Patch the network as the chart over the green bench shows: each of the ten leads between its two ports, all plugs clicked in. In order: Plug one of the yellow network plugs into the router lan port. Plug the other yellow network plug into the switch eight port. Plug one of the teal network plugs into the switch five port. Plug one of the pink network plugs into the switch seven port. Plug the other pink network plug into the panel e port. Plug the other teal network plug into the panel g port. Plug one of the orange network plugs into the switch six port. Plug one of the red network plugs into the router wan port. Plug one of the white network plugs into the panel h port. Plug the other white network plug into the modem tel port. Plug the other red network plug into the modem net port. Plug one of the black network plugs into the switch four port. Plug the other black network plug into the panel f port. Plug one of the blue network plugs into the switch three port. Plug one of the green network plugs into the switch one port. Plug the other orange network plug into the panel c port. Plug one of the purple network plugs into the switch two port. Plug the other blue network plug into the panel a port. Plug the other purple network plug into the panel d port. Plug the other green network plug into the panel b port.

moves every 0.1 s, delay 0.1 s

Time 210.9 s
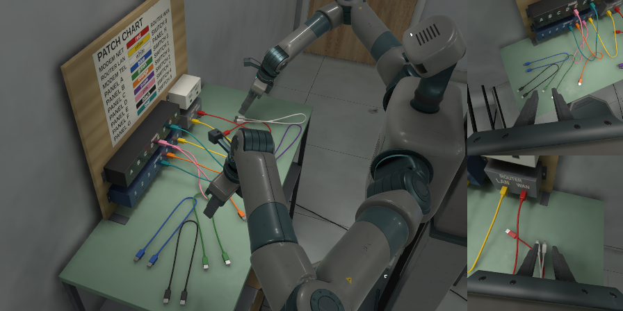C542 R518751589460591512529500596031e614659621 L494701419470593522559499581036e533654323

R485512503503497511500
R480516504503496514497
R479519504503496512500
R481520504502497509500
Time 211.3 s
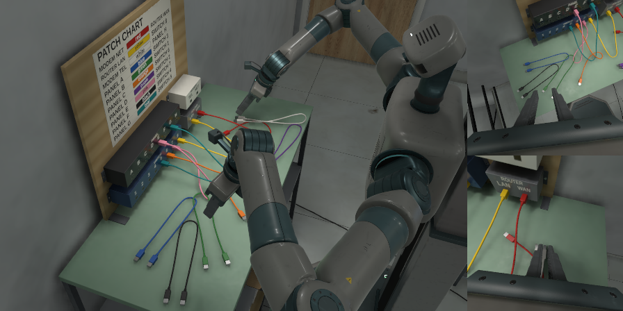C542 R513755590449585514526500597013e614665622 L494701419470593522559499581036e533654323

R485517503
R490513502500500503508
R495507500
R499503500500500501500
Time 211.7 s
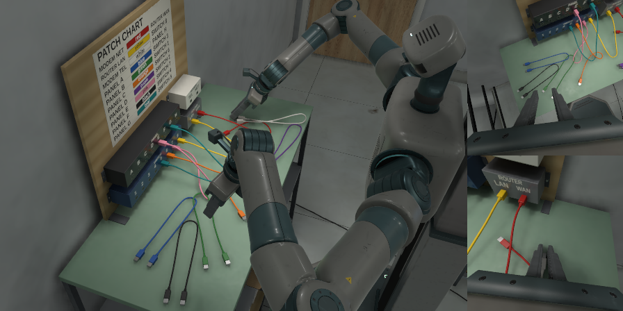C542 R508761591445582514524500597021e611669621 L494701419470593522559499581036e533654323

hold
R501499500500500500503
R503499499
R505499499
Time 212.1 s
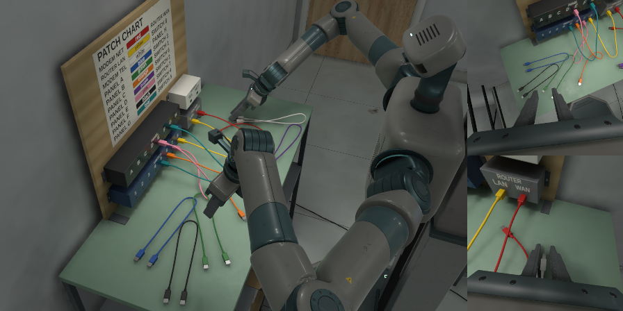C542 R508762591444582514524500597024e611669621 L494701419470593522559499581036e533654323

R510499498
R514499497
R517499496
R518499496
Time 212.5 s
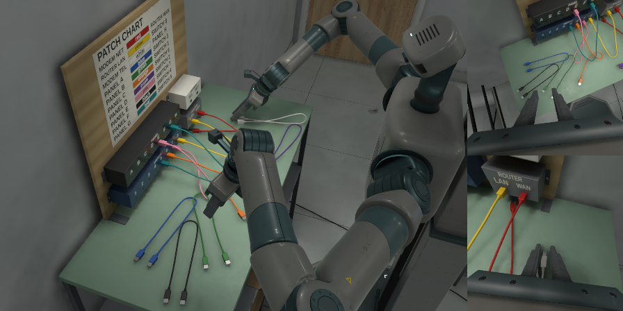C542 R510761590444582514524500597024e614670622 L494701419470593522559499581036e533654323

R518499496
R518500495
R516500497e512508503
R513500497e511509503
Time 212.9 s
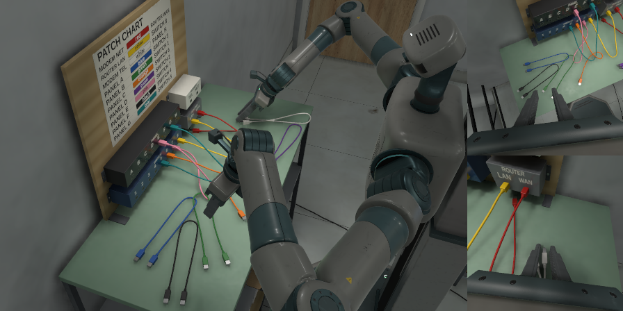C542 R516762589444582514524500597024e618671623 L494701419470593522559499581036e533654323

Re507508502
hold
hold
hold
